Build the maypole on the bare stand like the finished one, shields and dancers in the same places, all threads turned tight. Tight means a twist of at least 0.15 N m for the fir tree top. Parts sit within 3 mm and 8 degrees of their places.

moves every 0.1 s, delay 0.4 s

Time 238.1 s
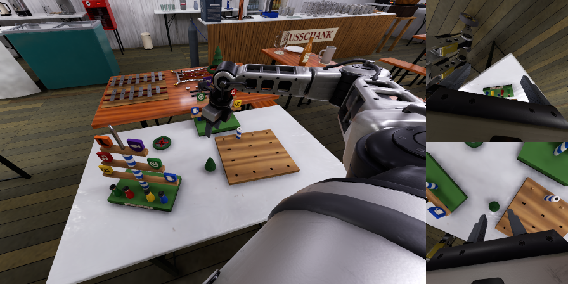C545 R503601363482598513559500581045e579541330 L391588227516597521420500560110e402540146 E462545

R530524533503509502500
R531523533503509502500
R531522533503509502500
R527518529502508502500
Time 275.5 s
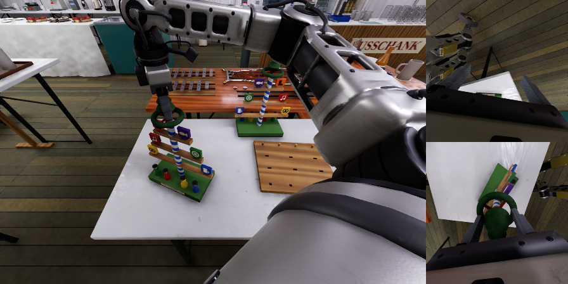C545 R468565343499600500537500407062e540519339 L391588227516597521420500560110e402539146 E462545

R500500500500443499500
R500500500500442499500
R500500500500442500500
R500500500500442500500
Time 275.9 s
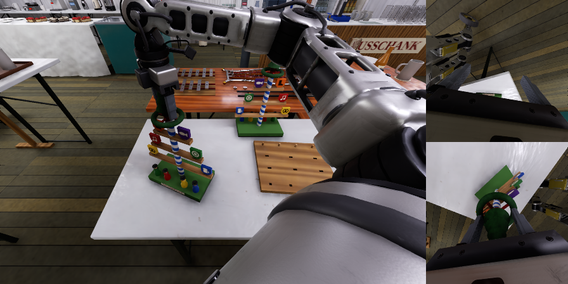C545 R468566343500600499578500438062e540521339 L391588227516597521420500560110e402539146 E462545

R500500500500442500500
R499500500500442500500
R500500500500442500500e500499500
R500500500500442500500
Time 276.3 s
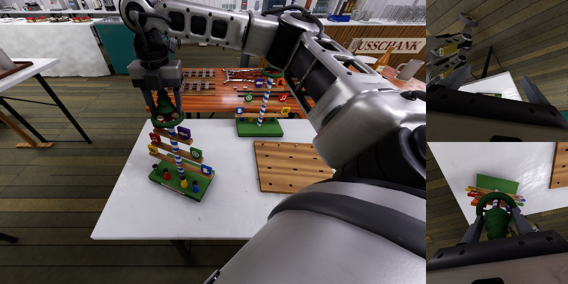C545 R468566343501600500598499521062e539522339 L391588227516597521420500560110e402539146 E462545

R500500500500442500500
R500500500500441500500
R500500500500441499500
R500500500500442499500
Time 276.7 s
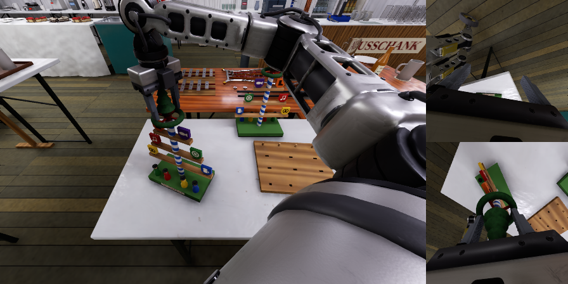C545 R468566343501600500545499589062e539523339 L391589227516597521420500560110e402539146 E462545

R500500500500442500500
R500500500500442500500
R500500500500442500500
R499500500499442500500e500500500
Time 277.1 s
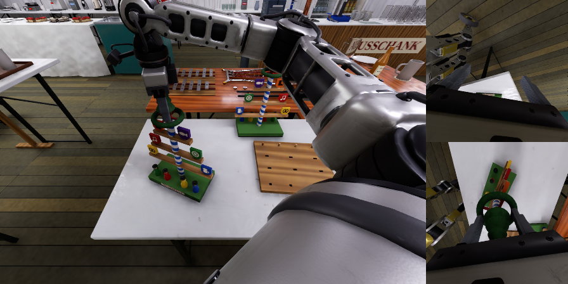C545 R468566343501600501459499591062e539524339 L391589227516597521420500560110e402540146 E462545

R500501500500442499500
R500500500500442500500
R500500500500442500500
R500500500500443500500
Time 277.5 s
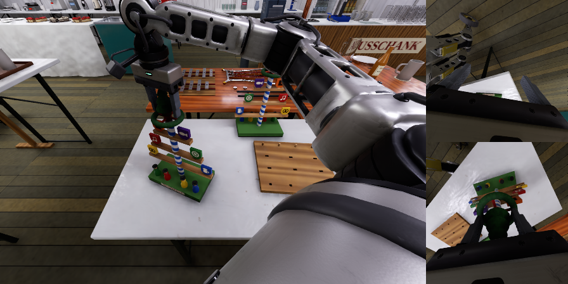C545 R468566343499600500403499525062e539525339 L391589227516597521420500560110e402539146 E462545

R500500500500452499500
R500500500500465499500
R500500500500477500500
R500500500500485500460
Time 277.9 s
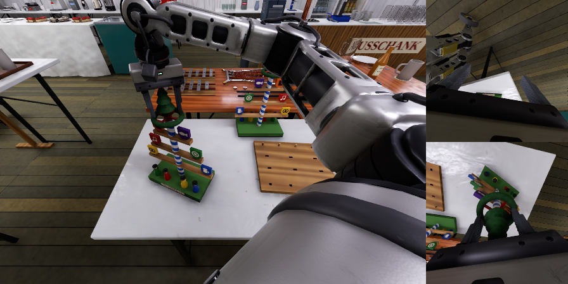C545 R468566343499600500419499441062e539526339 L391589227516597521420500560110e402539146 E462545

R500500500500492500460
R500500500500497500460
R500500500500500500490
R500500500500501500490
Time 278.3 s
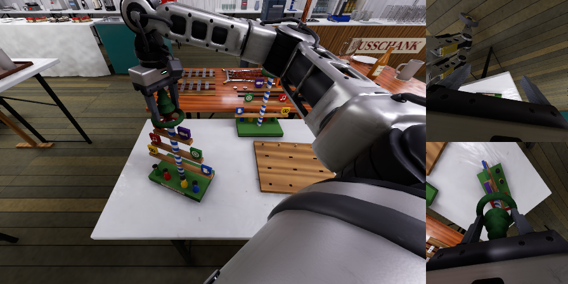C545 R468566343499600500448500414062e539526339 L391589227516597521420500560110e402539146 E462545

R500500500500510500490
R500500500500522500500
R500500500500535500500e500497500
R500500500500547500500
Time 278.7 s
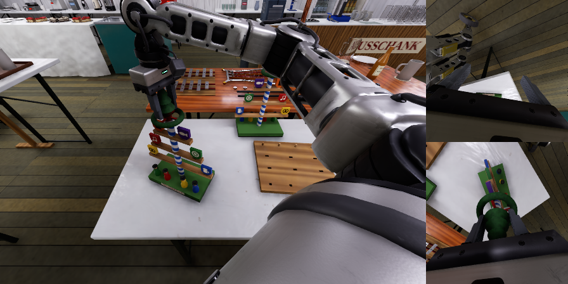C545 R468566343499600500450500413049e539526339 L391589227516597521420500560110e402539146 E462545

R500500500500553500500
R500500500500554500500
R500500500500554501500e500497500
R500500501500555500500
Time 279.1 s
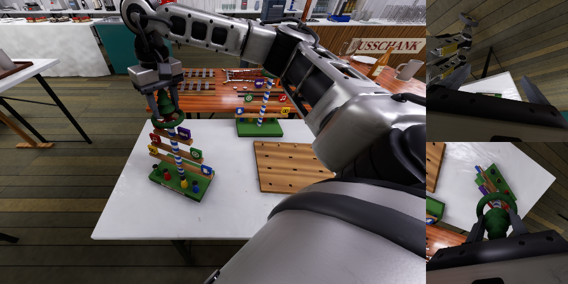C545 R468566343499600500414500449049e539526339 L391589227515597521420500560110e402540146 E462545

R501500501500555500500
R501500501501555500500
R501500500501554500500
R501500500501554500500e502495499
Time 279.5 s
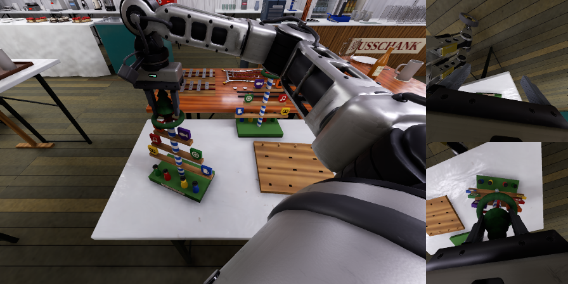C545 R468567343500600500404500529049e539526339 L391589227515597521420500560110e402540146 E462545

R501500500501555500500
R501500500501555500500
R501500500501554500500
R501500500501554500500
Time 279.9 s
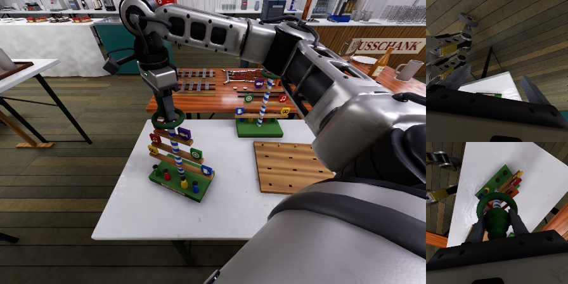C545 R468566343500600500457500590049e539524339 L391589227516597521420500560110e402539146 E462545

R501500500501555500500
R501500500501555500500
R501500500501554500500
R501500499501554499500
